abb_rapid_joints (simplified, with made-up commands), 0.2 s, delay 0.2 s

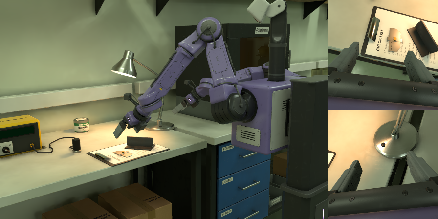R joints 106 30 67 89 57 41 38, 685 -45 126, 68 35 -64, 46 -89 1, 94. L joints 160 -9 -41 137 122 -46 69, 451 431 139, 72 6 -69, 9 -100 0, 94. Torso joints 700. Camera -734 1158 518, 77 -60 -21, -62 -79 -2
T_ROB_R: MoveAbsJ [106.4,29.9,67.4,88.5,57.4,40.9,38.4], v10, fine, tool0;
T_ROB_R: g_MoveTo 93.8;
T_ROB_L: MoveAbsJ [160.1,-9.3,-41.1,136.8,122.2,-46.3,69.1], v10, fine, tool0;
T_ROB_L: g_MoveTo 94.0;
Set_torso [700.2];

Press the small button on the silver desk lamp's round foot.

T_ROB_R: MoveAbsJ [110.0,35.0,67.1,96.3,56.9,43.4,39.3], v200, fine, tool0;
T_ROB_R: g_MoveTo 94.0;
T_ROB_L: MoveAbsJ [160.1,-9.3,-41.1,136.8,122.3,-46.3,69.0], v10, fine, tool0;
